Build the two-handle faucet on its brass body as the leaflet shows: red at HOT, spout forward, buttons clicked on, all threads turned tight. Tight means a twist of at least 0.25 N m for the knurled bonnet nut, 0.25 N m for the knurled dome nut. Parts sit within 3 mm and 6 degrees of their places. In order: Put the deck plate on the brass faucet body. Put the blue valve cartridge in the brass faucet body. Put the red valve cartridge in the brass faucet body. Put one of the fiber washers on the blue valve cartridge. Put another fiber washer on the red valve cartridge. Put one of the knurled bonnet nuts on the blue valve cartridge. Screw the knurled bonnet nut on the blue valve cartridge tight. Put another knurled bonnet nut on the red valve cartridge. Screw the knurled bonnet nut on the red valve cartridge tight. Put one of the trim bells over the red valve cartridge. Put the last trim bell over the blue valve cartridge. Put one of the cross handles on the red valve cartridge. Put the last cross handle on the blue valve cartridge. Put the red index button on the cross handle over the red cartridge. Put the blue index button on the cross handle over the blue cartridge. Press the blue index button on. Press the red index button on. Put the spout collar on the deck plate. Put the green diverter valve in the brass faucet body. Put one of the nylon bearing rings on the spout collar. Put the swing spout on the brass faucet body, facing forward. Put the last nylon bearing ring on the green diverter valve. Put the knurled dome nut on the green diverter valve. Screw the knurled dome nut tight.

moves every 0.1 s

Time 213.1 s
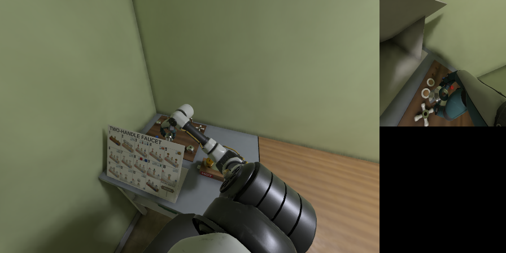C542 R468641384500600500409500542044t515517624i524577626m506576625r490543557l478542551e542617319 E452542

B499500497
Rt501511499i500494499 B496500487
B493500472
Rt501512499 B489501458
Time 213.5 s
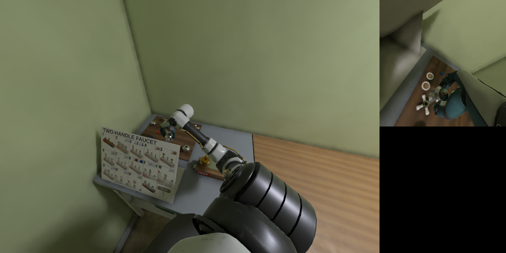C542 R469641383500600500409500542044t515517624i524576625m506576625r490543556l478542551e541617319 E452542

Ri499494499m500495499 B486501447
Rt500511498 B483502438
Rt500510498i499495499 B482502432
Rt500509498m500496499 B481502429
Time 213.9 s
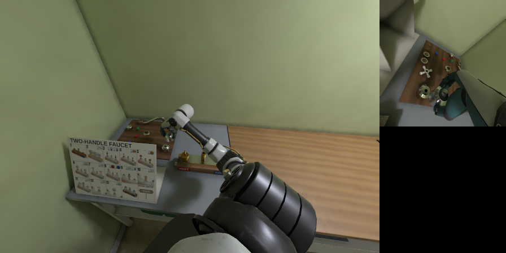C542 R468641384500600500409500542044t515517624i524576625m506576625r490543556l478542551e538617320 E452542

Rt501509499 B482502429
Rt501511499m500495499 B482502432
Rt501512499i499494500 B484501439
B486501448
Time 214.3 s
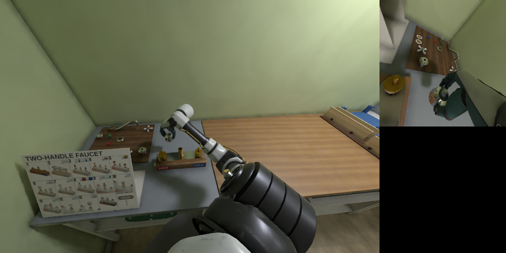C542 R468641384500600500409499542044t515518625i523577625m506576625r490543556l478542551e539617320 E452542

R499499500 B490501459
R498499500500500499500t501510498 B493501473
Rt501508499i500495499m500496499 B497500489
Rt501507499i500496499
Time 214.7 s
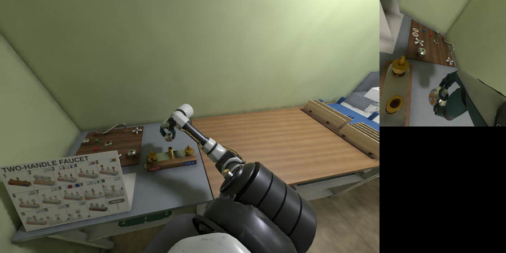C542 R468641384500600500409500542044t515517624i523576626m506576625r490543556l478542551e540617319 E452542

Rm500497499r500500501l501499500
Rt500508499
Rt500510498i499495499m500496499
Rt500511498i499494499m500495499r500500499
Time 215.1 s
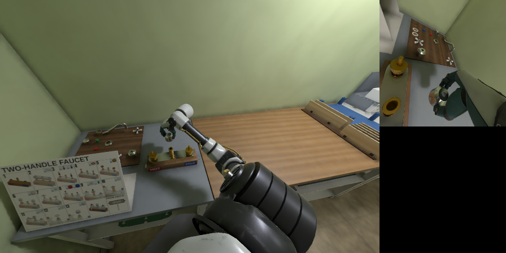C542 R468641384500600500409500542044t515517624i524577625m506576625r490543557l478541551e541617318 E452542

Rt501511498l500501500
Rr500501499
Rt501512498
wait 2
R497493495
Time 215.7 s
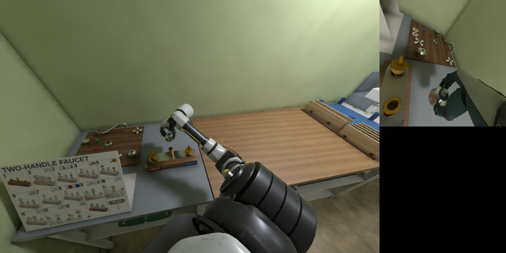C542 R468641384500600500409500542044t515518624i523577625m506576625r490543556l478542551e541617319 E452542

R494486489
R487481478
R480480468
R474480460
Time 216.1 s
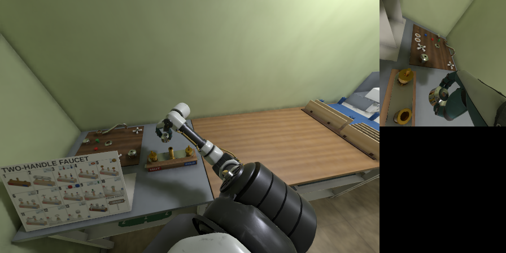C542 R463635375500600500409500542044t515518624i523577625m506576625r490543556l478542551e536620316 E452542

R472481456
R473486457
R476491463
R483497473
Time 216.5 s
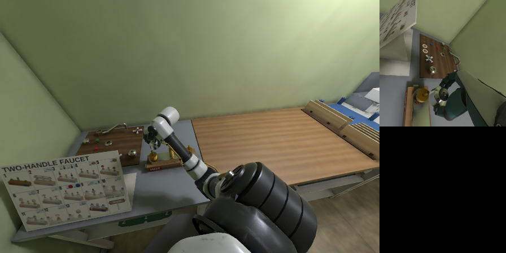C542 R452629358500600500409500542044t515518624i523577625m506576625r490543556l478542551e517628304 E452542

R491503484
R496504493
R499501497
hold
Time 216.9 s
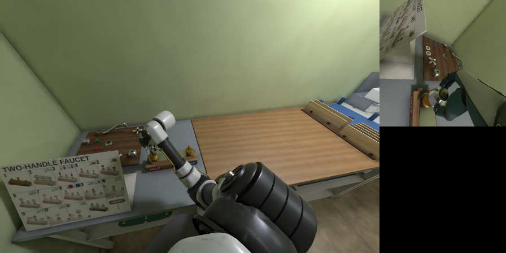C542 R449631354500600500409500542044t515518624i523577625m506576625r490543556l478542551e512630298 E452542

R500498498500501500500
hold
hold
hold
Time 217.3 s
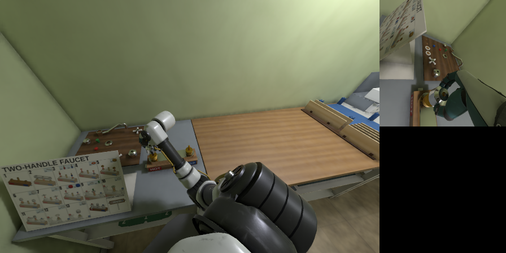C542 R449630354500600500409500542044t515518624i523577625m506576625r490543556l478542551e512630298 E452542

R499500499
R499502499500499501500
R500507499
R500511499
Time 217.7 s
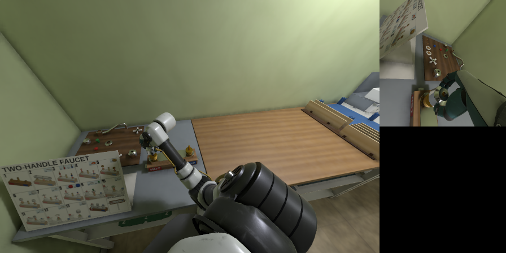C542 R449633354500600500409500542044t515518624i523577625m506576625r490543556l478542551e514631298 E452542

R500513499
R499514499
R499512499
R500509498
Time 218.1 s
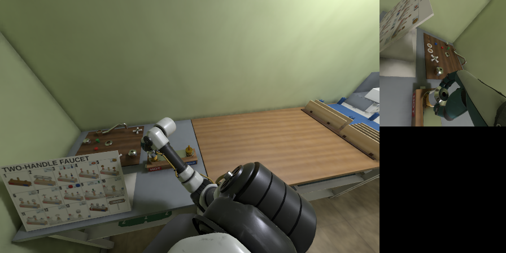C542 R449639354499600500409500542044t515518624i523577625m506576625r490543556l478542551e515632295 E452542

R500506498
R500505499
R500504499
R500504499
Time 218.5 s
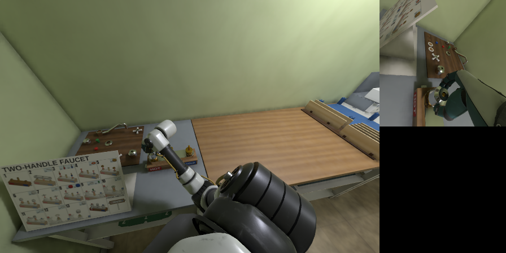C542 R449642354499600500409500542044t515518624i523577625m506576625r490543556l478542551e516633294 E452542

hold
hold
hold
R499505499
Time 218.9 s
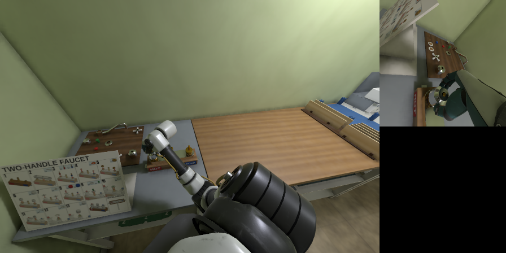C542 R449643354499600500409499542044t515518624i523577625m506576625r490543556l478542551e517633293 E452542

R499512499
R500512499
R500508499t500508499i500495499m500496499
R500503499t500503500i500498500m500499500
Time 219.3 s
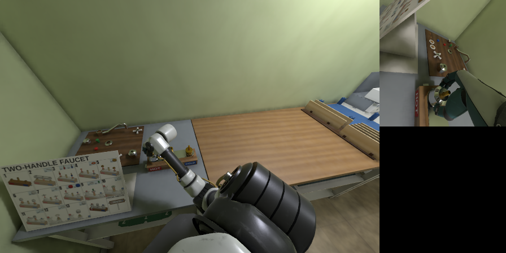C542 R449648354499600500409500542044t515517624i524577625m506576625r490543556l478542551e518633291 E452542

Rt500499500i500501500m500501500
Rt500497500i500503500m500503500
Rt500495500i500505500m500505500
hold
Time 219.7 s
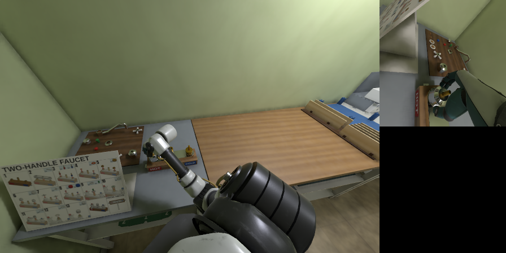C542 R449648354499600500409499542052t515513624i524581625m506580625r490543556l478542551e518634291 E452542

Rm500503500r500499502l500499501
Rr500498506l501498505
Rr500499504l500499503
Rr500498506l501498505
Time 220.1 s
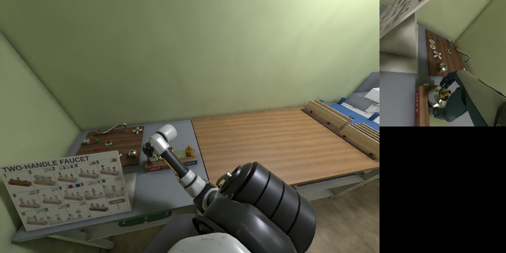C542 R449648354499600500409500542055t515512624i524582625m507582625r490542561l478540555e518634291 E452542

Rr500499505l500500503
Rr500498503
Rr500500502l500500502
R499497499l501499502
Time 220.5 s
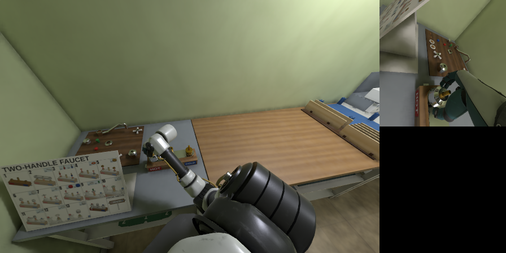C542 R449648354499600500409500542055t515512624i524582625m507582625r490540565l478540558e518634291 E452542

R499489499r500500501
R499479499t500498500i500502500m500502500r500500501
R496470500500499500500
R490466502500498500500
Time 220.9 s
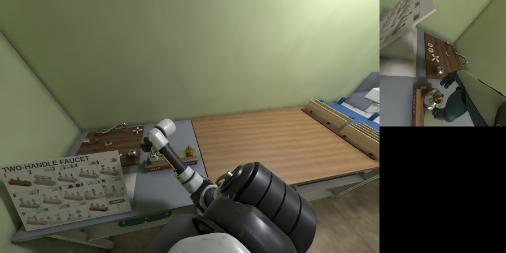C542 R448639355499600500409499541058t515510624i524584625m507584625r490540566l479539559e515632294 E452542

R479472507500494500500
R468484512500491499500
R458499516500488499500
R453512518500487500500
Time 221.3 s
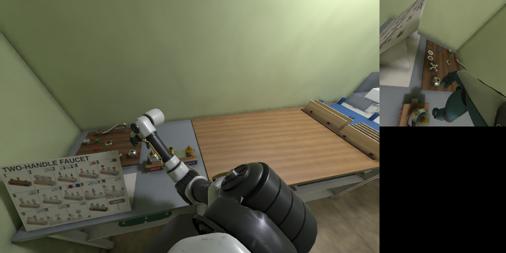C542 R433635361501600499404501527059t515510624i524584625m507584625r490540566l479539559e501625301 E452542

R452521518501486501500
R454525517501487501500
R461527515501489501500
R468527512501491501500
